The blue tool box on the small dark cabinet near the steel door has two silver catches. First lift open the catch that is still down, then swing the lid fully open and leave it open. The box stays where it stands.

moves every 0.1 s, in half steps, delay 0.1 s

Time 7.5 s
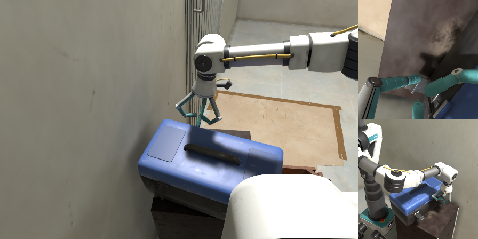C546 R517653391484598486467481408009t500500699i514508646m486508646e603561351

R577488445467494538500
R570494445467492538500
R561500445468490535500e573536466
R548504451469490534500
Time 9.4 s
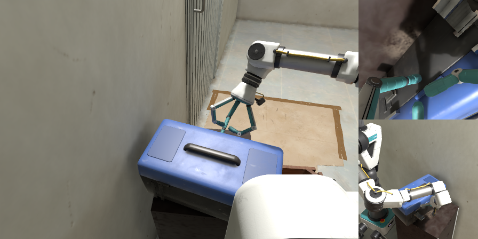C546 R532652374456578455488446417009t500500699i514508646m486508646e625572342

R492486479501500497500
R496478486
R496472493
R497466495
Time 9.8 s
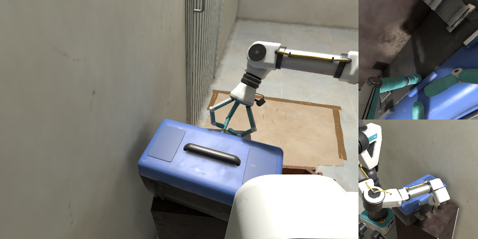C546 R531649372457578456487446417011t500497700i514508646m486508646e627571342

R496460493t500502500e510478501
R495452491502502499500t500504499
R494444485t500505499
R488436477502502496500t500506498
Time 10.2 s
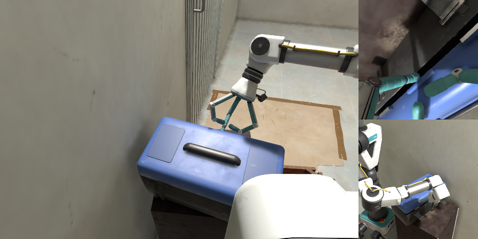C546 R531643371457579457486447417011t500496701i514508646m486508646e629567342

R484428470502500492500
R480420458501500486500t500507497
R473416446499500482500t500507497e494444513
R469416437497502479500t500507497e487438517
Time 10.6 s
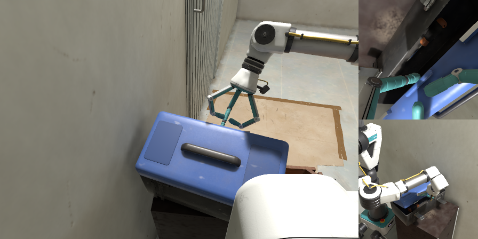C546 R529631366461582458483448416009t500499700i514508646m486508646e630560343

R466418432497502476500
R465426425495502473500
R462430420497500472500t500503499
R459438415498500473500t500502500
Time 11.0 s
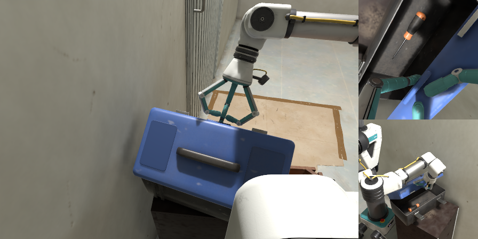C546 R524619354473586456474450417011t500503698i514508646m486508646e626550346

R460444412499500475500e457446518
R459454408502500480500t500501500e460450515
R459462403505500485500t500500501e467454510
R461468402510500489500t500499500
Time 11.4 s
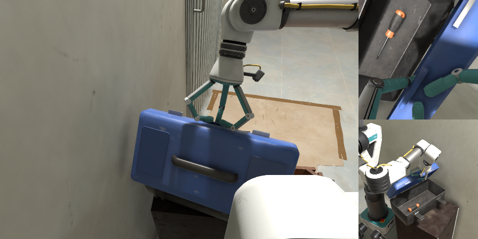C546 R519611340484589458468455417011t500503699i514508646m486508646e619542349

R461472402514500492500t500499500
R463478406518500492500t500499500
R462484409523500491500t500499500
R464492412527500491500e440446508
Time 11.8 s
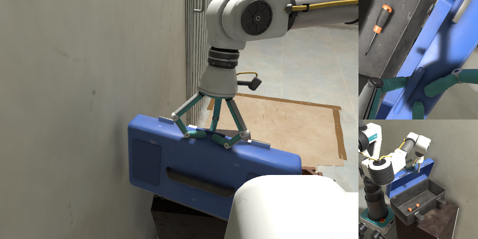C546 R513608325488594467466465413010t500501699i514508646m486508646e612535350

R466498415531500489500t500499500
R470502422532500488500
R473506430532500488500
R476510440531500489500
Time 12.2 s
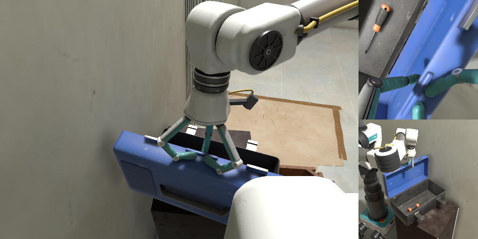C546 R508609312496599486464485408009t500500699i514508646m486508646e599525351

R477512446529500490500
R481512453526500489500i500499499
R485510463523500491500
R490508476515500494500m501499500
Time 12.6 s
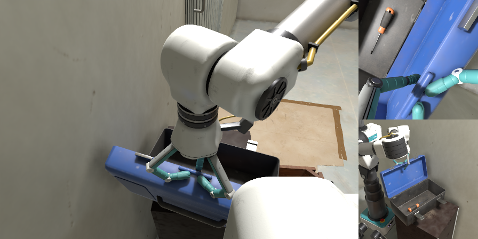C546 R506611306501600500464500407009t500500699i514508646m486508646e583518350

R495504487508500498500
hold
hold
Rm499500500
